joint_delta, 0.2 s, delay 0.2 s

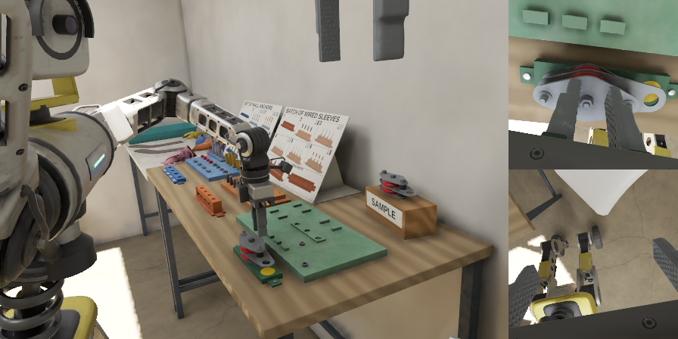R joints -22 147 49 78 -41 107 -149, 398 -243 1310, 0 0 -100, 0 -100 0, 110. L joints 108 60 -123 118 -90 71 -118, 380 261 922, 0 1 -100, 12 -99 -1, 25. Torso joints 433. Base. Camera 246 -583 1308, 15 95 -27, 98 -18 -9

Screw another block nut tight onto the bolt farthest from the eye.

R500500500499500501500500 L484439503388538482967500 B500500500
